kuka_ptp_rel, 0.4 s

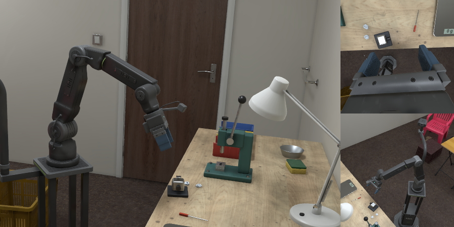R joints -29 12 98 7 43 150, 442 204 206, 36 29 -89, 79 -60 13, 94. Camera 1647 -599 699, -80 54 -26, 54 84 6

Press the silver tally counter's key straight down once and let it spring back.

PTP_REL {A1 -2.67, A2 9.26, A3 -6.02, A4 -5.55, A5 3.48, A6 2.75}
